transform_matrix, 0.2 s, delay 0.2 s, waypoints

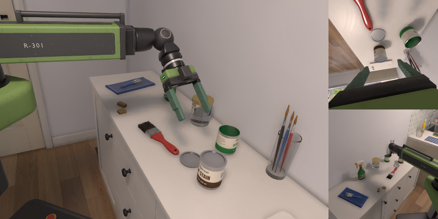R 275 -564 179, -41 -58 -70, 82 -58 0, 96. Camera -342 -645 515, 84 24 -48, 31 -95 6
matrix: 0.405 0.816 -0.413 0.275 0.570 -0.579 -0.583 -0.564 -0.715 0.001 -0.699 0.179; gripper: 0.096

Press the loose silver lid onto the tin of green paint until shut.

matrix: 0.403 0.814 -0.418 0.274 0.565 -0.581 -0.586 -0.564 -0.720 0.000 -0.694 0.129
